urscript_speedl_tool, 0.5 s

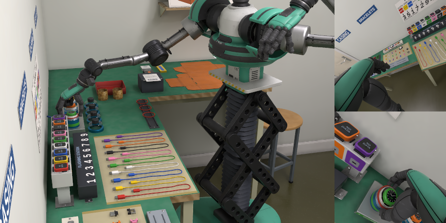R -398 748 1707, 0 100 1, -97 0 -24, 56, tips 15 12 125, 24 83 126, 6 83 126, -10 40 64, -21 40 58. L 325 355 1279, 0 100 0, 88 0 47, 96, tips 15 12 123, 21 -106 124, 4 -106 125, -13 -107 122, -28 -104 102. Base. Camera 1634, 0 39 92, 100 0 0

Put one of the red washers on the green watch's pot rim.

speedl(in_tool([0.001, 0.000, -0.011, 0.00, 0.00, 0.00]), a=5) # right
rq_move(96) # right
set_thumb([0.000, -0.008, 0.000]) # right
set_index([0.000, 0.005, 0.000]) # right
set_middle([0.000, 0.007, 0.000]) # right
set_ring([0.000, 0.000, 0.000]) # right
set_little([0.000, 0.000, 0.000]) # right
speedl(in_tool([0.000, 0.000, 0.000, 0.00, 0.00, 0.00]), a=5) # left
rq_move(0) # left
set_thumb([0.000, 0.000, 0.000]) # left
set_index([0.000, 0.000, 0.000]) # left
set_middle([0.000, 0.000, 0.000]) # left
set_ring([0.000, 0.000, 0.000]) # left
set_little([0.000, 0.000, 0.000]) # left
set_base([0.000, 0.000, 0.000])
